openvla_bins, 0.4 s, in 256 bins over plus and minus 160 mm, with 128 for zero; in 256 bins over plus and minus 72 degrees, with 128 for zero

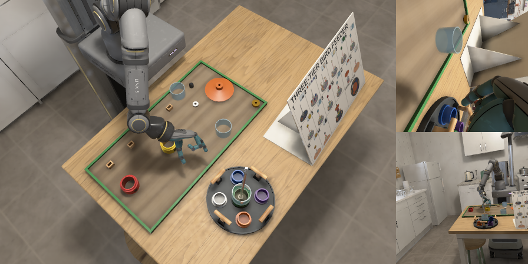R -12 72 985, 36 85 39, 87 -45 17, 46, tips 12 0 105, 12 79 106, 6 37 62. Base. Camera 1001, -7 -47 -88

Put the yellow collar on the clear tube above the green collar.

76 95 154 128 128 128 144 128 128 128 128 128 128 128 128 128 128 128 128
